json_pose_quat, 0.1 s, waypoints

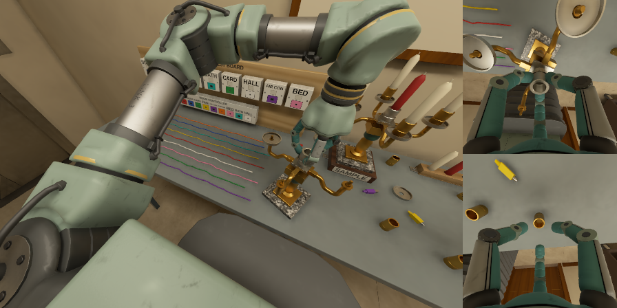R 409 -460 92, 1 0 -100, -59 -81 0, 45, tips 0 -31 146, 26 15 147, -27 15 147. L 417 -24 214, 0 0 -100, 57 -82 0, 22, tips 0 18 144, 17 -10 144, -17 -10 145. Base. Camera 98 32 499, 61 30 -73, 44 -90 0
{"right": {"position": [0.409, -0.460, 0.092], "rotation": [0.000, -0.952, 0.308, -0.004], "gripper": 0.045, "thumb": [0.000, -0.031, 0.146], "index": [0.026, 0.015, 0.147], "middle": [-0.027, 0.015, 0.147]}, "left": {"position": [0.417, -0.024, 0.214], "rotation": [0.001, -0.954, -0.300, -0.001], "gripper": 0.022, "thumb": [0.000, 0.018, 0.144], "index": [0.017, -0.010, 0.144], "middle": [-0.017, -0.010, 0.145]}, "base": [0.000, 0.000, 0.000]}

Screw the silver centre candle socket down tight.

{"right": {"position": [0.410, -0.460, 0.093], "rotation": [0.000, -0.952, 0.307, -0.002], "middle": [-0.027, 0.016, 0.147]}, "left": {"position": [0.416, -0.022, 0.216], "rotation": [0.002, -0.997, -0.077, -0.001], "gripper": 0.032, "thumb": [0.000, -0.016, 0.119], "index": [-0.024, 0.014, 0.104], "middle": [0.024, 0.014, 0.103]}, "base": [0.000, 0.001, 0.000]}
